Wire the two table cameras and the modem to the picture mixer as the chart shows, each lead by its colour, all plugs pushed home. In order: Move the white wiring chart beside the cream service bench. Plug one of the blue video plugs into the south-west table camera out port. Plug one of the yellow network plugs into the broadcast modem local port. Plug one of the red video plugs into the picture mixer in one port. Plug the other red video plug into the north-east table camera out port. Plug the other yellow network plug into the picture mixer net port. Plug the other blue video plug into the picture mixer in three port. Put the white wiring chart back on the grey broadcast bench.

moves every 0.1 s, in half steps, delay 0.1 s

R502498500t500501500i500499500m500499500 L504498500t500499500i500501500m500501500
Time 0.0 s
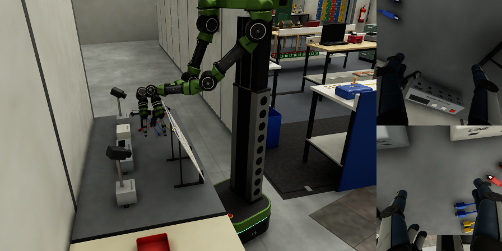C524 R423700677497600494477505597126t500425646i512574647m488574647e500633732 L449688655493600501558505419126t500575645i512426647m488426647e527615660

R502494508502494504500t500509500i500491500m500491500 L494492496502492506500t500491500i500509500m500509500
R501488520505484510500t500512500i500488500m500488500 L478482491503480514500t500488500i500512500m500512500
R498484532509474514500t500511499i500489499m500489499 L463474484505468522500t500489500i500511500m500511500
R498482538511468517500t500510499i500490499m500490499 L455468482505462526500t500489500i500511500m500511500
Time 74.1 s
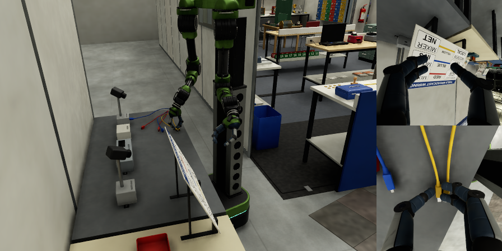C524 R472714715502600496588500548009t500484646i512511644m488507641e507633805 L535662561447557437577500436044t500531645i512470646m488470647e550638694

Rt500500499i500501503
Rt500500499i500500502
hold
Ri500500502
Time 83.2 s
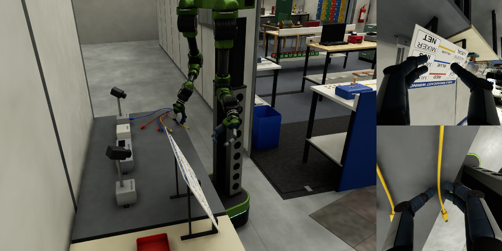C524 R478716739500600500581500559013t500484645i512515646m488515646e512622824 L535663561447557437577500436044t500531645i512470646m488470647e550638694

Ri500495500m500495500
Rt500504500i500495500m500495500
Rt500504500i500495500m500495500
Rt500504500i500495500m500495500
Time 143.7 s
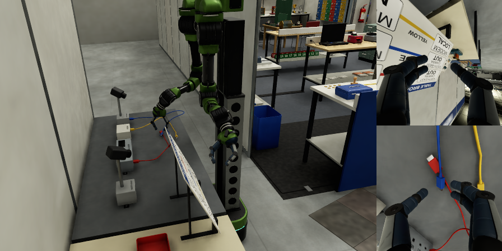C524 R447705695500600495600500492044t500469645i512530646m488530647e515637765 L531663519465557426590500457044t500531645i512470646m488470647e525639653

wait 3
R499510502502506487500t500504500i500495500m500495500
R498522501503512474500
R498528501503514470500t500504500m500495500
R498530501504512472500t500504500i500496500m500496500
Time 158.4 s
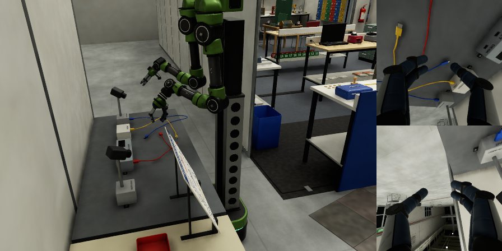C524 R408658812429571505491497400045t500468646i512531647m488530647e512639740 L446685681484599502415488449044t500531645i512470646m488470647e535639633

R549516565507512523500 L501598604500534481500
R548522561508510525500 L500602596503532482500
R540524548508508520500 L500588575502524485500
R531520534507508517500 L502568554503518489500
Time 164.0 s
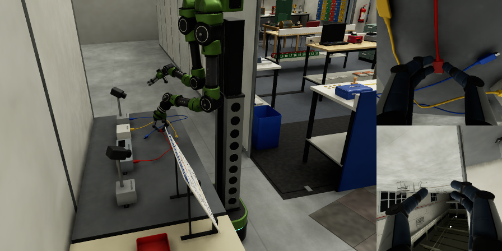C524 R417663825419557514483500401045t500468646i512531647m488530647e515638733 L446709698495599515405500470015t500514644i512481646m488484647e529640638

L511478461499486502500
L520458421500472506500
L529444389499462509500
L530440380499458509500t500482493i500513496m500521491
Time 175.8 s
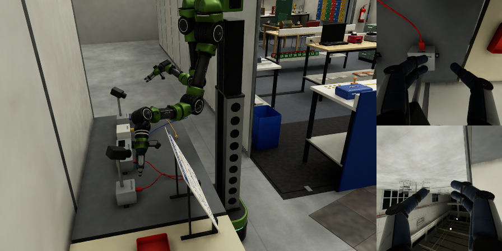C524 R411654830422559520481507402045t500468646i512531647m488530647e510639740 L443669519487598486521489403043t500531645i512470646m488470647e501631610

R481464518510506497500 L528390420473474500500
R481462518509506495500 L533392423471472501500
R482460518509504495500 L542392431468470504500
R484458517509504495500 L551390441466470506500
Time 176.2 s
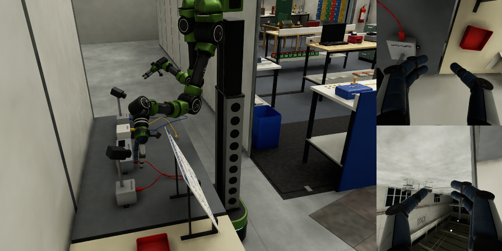C524 R408648832424560525478513403045t500468646i512531647m488530647e507640744 L448651506491594469536474411043t500531645i512470646m488470647e498628604

R488458514509506495500 L563394454466470511500
R491458511509506495500 L574396467467472514500
R494456508510506497500 L586400482468474518500
R495456506509506495500 L597404495469476522500
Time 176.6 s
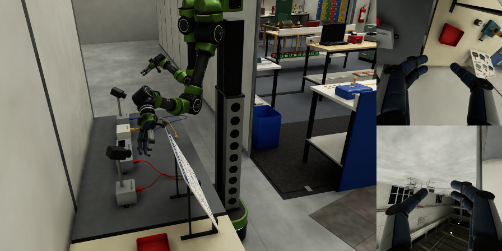C524 R406641835426560531475518405045t500468646i512531647m488530647e504640747 L459634499491586450552462424043t500531645i512470646m488470647e501629604

R499454502509506495500 L606412505470480524500
R502456499509506495500 L615422513473484527500
R507456496509504495500 L622440517475490528500
R510456493511504496500 L627460518478494530500
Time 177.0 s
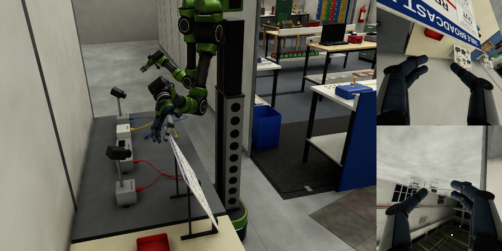C524 R405634834429560536473524407045t500468646i512531647m488530647e502640749 L476620500484575436565459436043t500531645i512470646m488470647e509633610

R514458491511506496500 L628492522480496531500
R515458489510506497500 L625520525485494532500
R517460487509506495500 L619548533488492531500
R519460486509504495500 L612566539490490530500
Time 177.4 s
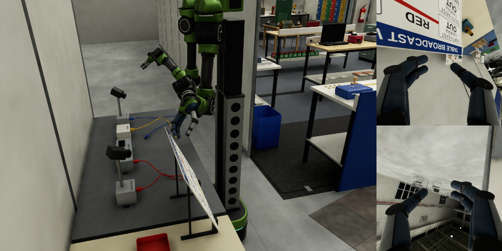C524 R408627833432560542471530409045t500468646i512531647m488530647e502640748 L497622503474565429574466442043t500531645i512470646m488470647e521638622

R520462483509504495500 L606578547495488531500
R522464483507504496500 L601584551501486529500
R526464482507506496500 L597588552505484530500
R525464480508504498500 L594592549507484529500
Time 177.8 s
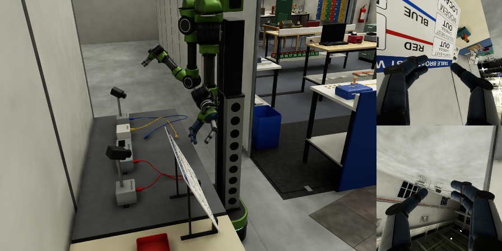C524 R411621830434559547469535412045t500468646i512531647m488530647e503640748 L513635511468559426582479448043t500531645i512470646m488470647e526640640

R527464477510504497500 L587600545508484527500
R527464477508504498500 L579606539510486524500
R527466477507504496500 L568616531509488522500
R525470480507504496500 L556616527508488519500
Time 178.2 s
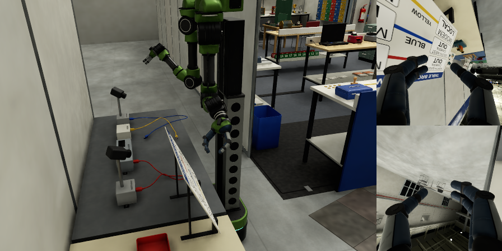C524 R415615826437558551468540414045t500468646i512531647m488530647e505640747 L526652518465558426588494454043t500531645i512470646m488470647e526639651

R518478484 L537584520506492513500
L520546511
hold
hold
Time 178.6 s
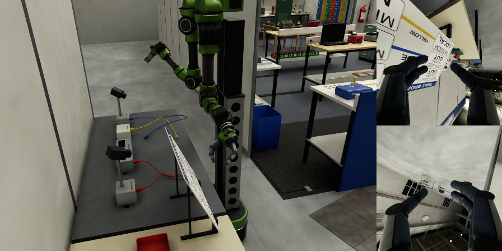C524 R417613824438558553467542416045t500468646i512531647m488530647e506640746 L531663520464557426590500456043t500531645i512470646m488470647e525639654

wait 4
R503500503
hold
hold
hold
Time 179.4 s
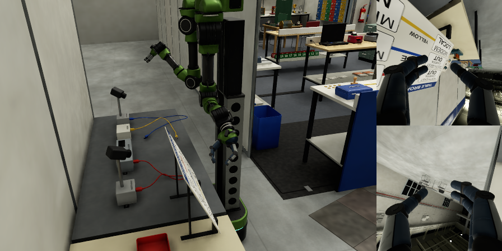C524 R417613825438558553467542415045t500468646i512531647m488530647e506640746 L531663520465558426590500457043t500531645i512470646m488470647e525639654

hold
B500508500
B500521500
L503504495 B500535499
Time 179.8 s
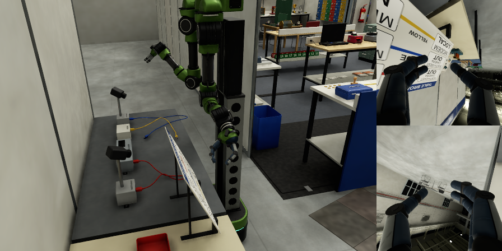C524 R418614823438558552468542415045t500468646i512531647m488530647e507640742 L531661518465557426590500457043t500531645i512470646m488470647e526639650

B500545499
B500553500
B500555500
B500552499
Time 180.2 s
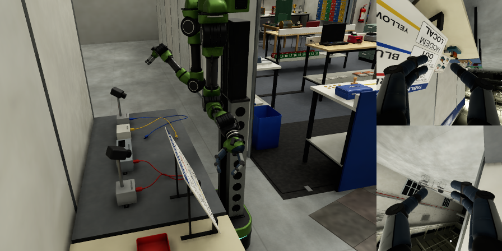C524 R424612798438558553467543416045t500468646i512531647m488530647e512640721 L536663493464558426590500457043t500531645i512470646m488470647e531639628

B500544499
B500533500
B500519500
hold
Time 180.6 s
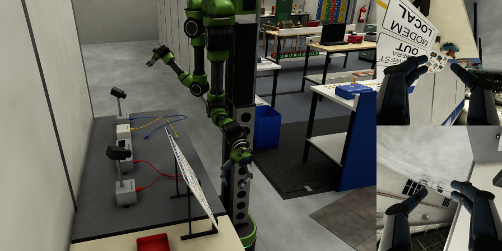C524 R427612784438557553467543416045t500468646i512531647m488530647e515640706 L539663479464558427590500456043t500531645i512470646m488470647e534639614

hold
hold
hold
hold
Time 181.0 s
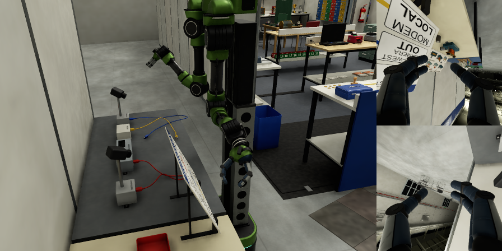C524 R427613786438558553467542415045t500468646i512531647m488530647e515640706 L539662481464557426590500456043t500531645i512470646m488470647e534639614

hold
hold
hold
hold
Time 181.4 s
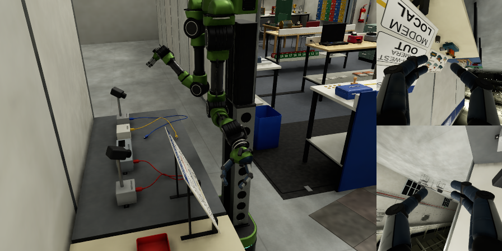C524 R427612784438558553467543416045t500468646i512531647m488530647e515640706 L539663479464558426590500456043t500531645i512470646m488470647e534639614

R489512497502492487500
R477520486507482475500
R468530477510476465500
R466536471511472461500
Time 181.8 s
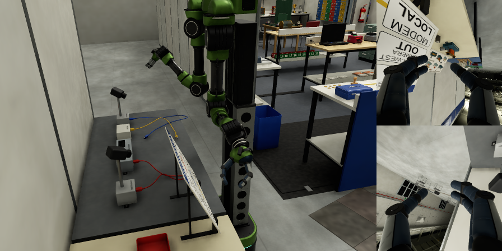C524 R424616783441563550478548415045t500468646i512531647m488530647e514640707 L539663480464557426590500456043t500531645i512470646m488470647e534639614

R467542466509470462500
R468548464507468462500
R471552459507468462500
R473556452505466463500
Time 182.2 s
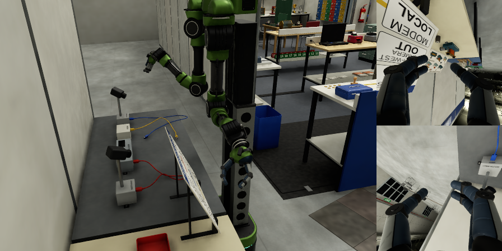C524 R418623777448573544504554416045t500468646i512531647m488530647e513640707 L539663480464558426590500456043t500531645i512470646m488470647e534639614

R477558444506466465500
R480560437504464465500
R486562427503464468500
R492564421503462468500
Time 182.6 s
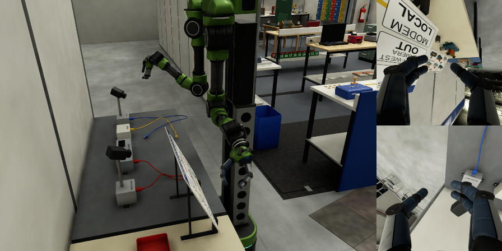C524 R415633767456581537532553421045t500468646i512531647m488530647e516640707 L539663480464558426590500456043t500531645i512470646m488470647e534639614

R500566412501462468500
R508570405501462468500
R516570397499460469500
R525572392497460471500
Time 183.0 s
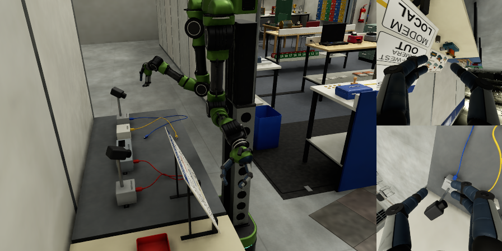C524 R415645751464589529557546432045t500468646i512531647m488530647e522639706 L539663480464558426590500456043t500531645i512470646m488470647e534639614

R533572389498460473500
R541574389496462474500
R547572389495464476500
R554572391495464476500
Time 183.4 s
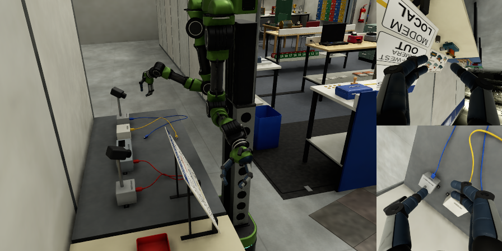C524 R421657732472594522576535446045t500468646i512531647m488530647e533637707 L539663480464558426590500456043t500531645i512470646m488470647e534639614

R559572394494464479500
R564572396494466479500
R572570400492466481500
R577570405492466481500
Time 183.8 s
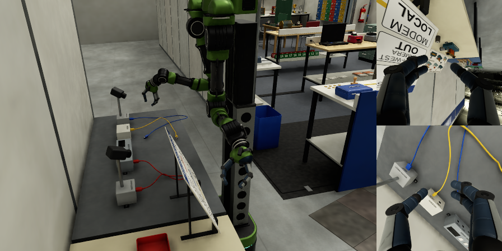C524 R432669715480597515589524462045t500468646i512531647m488530647e543634713 L539663480464558426590500456043t500531645i512470646m488470647e534639614

R583572409491466484500
R586572413491468484500
R590574420491468484500
R592576425489466485500
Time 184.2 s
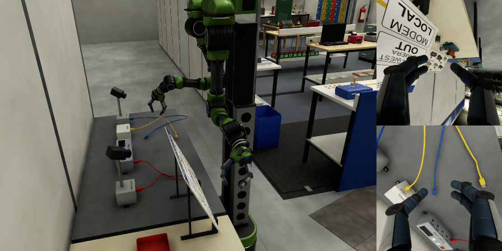C524 R446681700487599508597514478045t500468646i512531647m488530647e550630723 L539663480464558426590500456043t500531645i512470646m488470647e534639614

R596578433489466485500
R599582440487466485500
R601586448487466485500
R598588457488466487500
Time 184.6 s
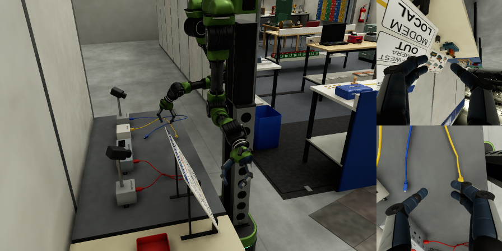C524 R462694689495600500600505497045t500468646i512531647m488530647e553625736 L539663480464558426590500456043t500531645i512470646m488470647e534639614

R582576468488472489500
R561558479491480492500
R536536489
R517518493497494497500
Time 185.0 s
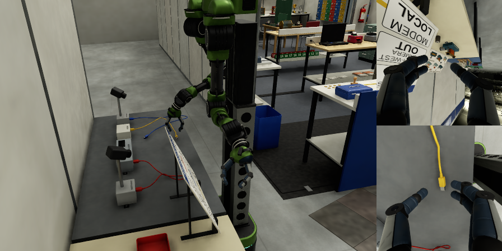C524 R473705685500600496599501510045t500468646i512531647m488530647e552623745 L539663480464557426590500456043t500531645i512470646m488470647e534639614

hold
hold
hold
hold
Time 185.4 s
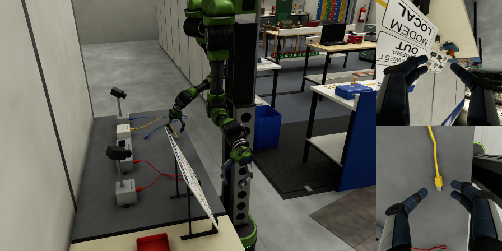C524 R474706685501600495599500511045t500468646i512531647m488530647e552623745 L539663480464557426590500456043t500531645i512470646m488470647e534639614

hold
hold
hold
R498500501
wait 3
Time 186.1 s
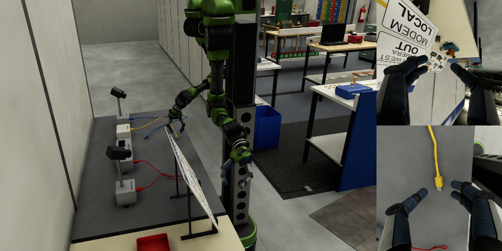C524 R474706685501600495599500511045t500468646i512531647m488530647e552623744 L539663480464557426590500456043t500531645i512470646m488470647e534639614

R496506501503500491500t500505500i500495500m500496500
R492512502505498484500t500512500i500488500m500488500
R489518504507496477500t500505499i500497499m500497499
R489520504509494474500t500503500i500497500m500498500
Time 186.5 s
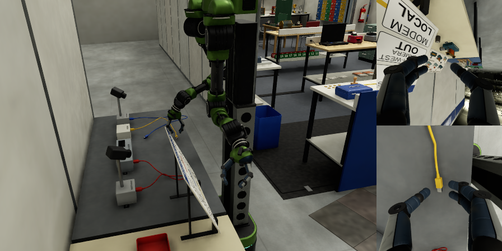C524 R473708685508600497599492512030t500476646i512523647m488523647e552625739 L539663480464557426590500456043t500531645i512470646m488470647e534639614

R490520503507494477500t500502500i500499500m500499500
R492522502507496481500t500508498i500493499m500493499
R497524503505498488500t500503500i500497500m500497500
R497524503t500501500i500499500
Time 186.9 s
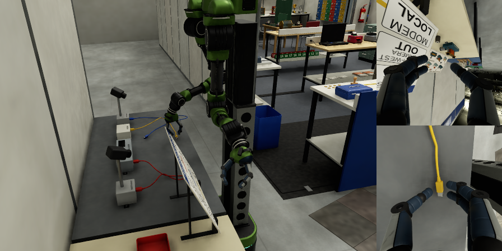C524 R472711686519598502597481514022t500481645i512520646m488520646e548629731 L539663480464558426590500456043t500531645i512470646m488470647e534639614

R499526503501500497500t500505499i500496499m500496499
R500526500t500501500i500498500m500497500
Rt500504499i500497499m500497499
R500510500t500498501i500500501m500500501
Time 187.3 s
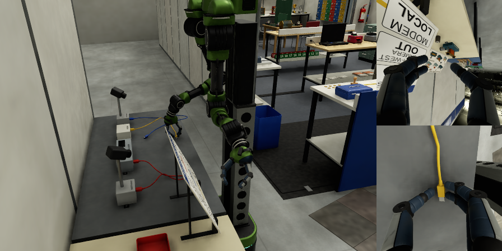C524 R472715686521598502597479514018t500483645i512518646m488518646e547630730 L539663480464558426590500456043t500531645i512470646m488470647e534639614

hold
hold
Rt500497501
Rt500496501
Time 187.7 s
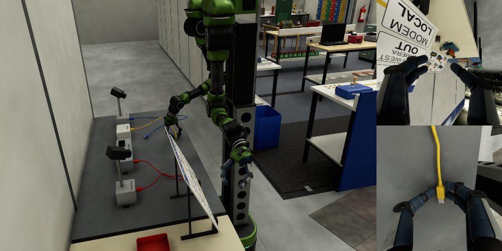C524 R472716686520598502597480514018t500483645i512518647m488519647e547630730 L539663480464557426590500456043t500531645i512470646m488470647e534639614

Rt500499500i500498499m500498499
Rt500504498i500495498m500495498
Rt500510497i500491497m500491497
R501500502t500513495i500489496m500489496
Rm500491497
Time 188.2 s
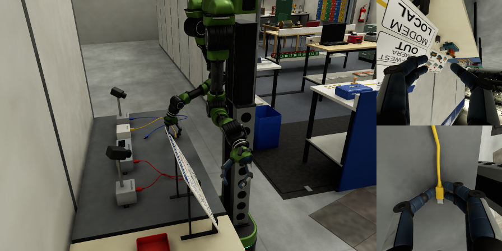C524 R472716686520598502597479514012t500486644i512515646m488515645e547630730 L539663480464558426590500456043t500531645i512470646m488470647e534639614

Ri500490497m500490497
R503500501499500504500
R507502502496500516500
R511504503494500527500
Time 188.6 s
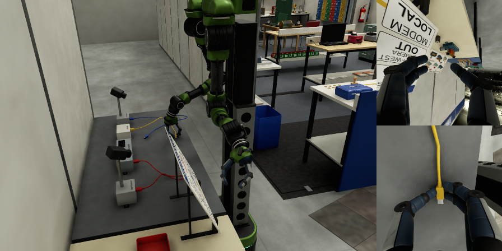C524 R472716686520598502597480514010t500487643i512514646m488515646e547630730 L539663480464558426590500456043t500531645i512470646m488470647e534639614

R514506504492500534500
R514506504490500536500
R516508504490500536500
R513506502490500530500
